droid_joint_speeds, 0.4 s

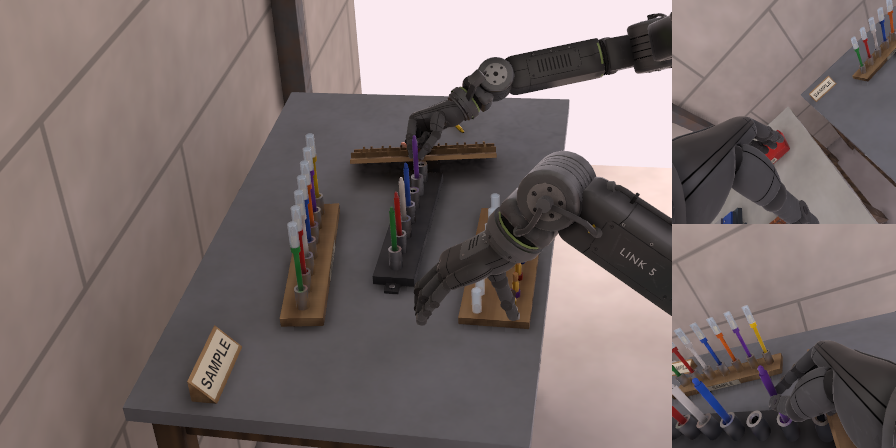R joints 16 58 -27 93 103 -27 20, 551 -265 898, 16 84 -52, 98 -19 0, 0, tips 13 31 104, 13 47 106, 5 37 57, -8 34 51, -18 34 46. L joints -66 73 94 125 88 -81 18, 363 437 1117, 0 0 -100, -100 0 0, 81, tips 13 10 103, 18 -89 104, 3 -90 105, -11 -90 102, -24 -88 86. Torso joints 725. Base. Camera 217 1435 1929, 23 -80 -56, -97 -22 -9

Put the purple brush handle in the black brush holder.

[0.00, 0.00, 0.00, 0.00, 0.00, 0.00, 0.00, 1.00, 0.000, -0.005, 0.001, -0.001, 0.010, 0.003, 0.000, 0.000, 0.000, 0.000, 0.000, 0.000, 0.000, 0.000, 0.000, 0.00, 0.00, 0.00, 0.00, 0.00, 0.00, 0.00, 0.00, 0.000, 0.000, 0.000, 0.000, 0.000, 0.000, 0.000, 0.000, 0.000, 0.000, 0.000, 0.000, 0.000, 0.000, 0.000, 0.000, 0.000, 0.000, 0.000]
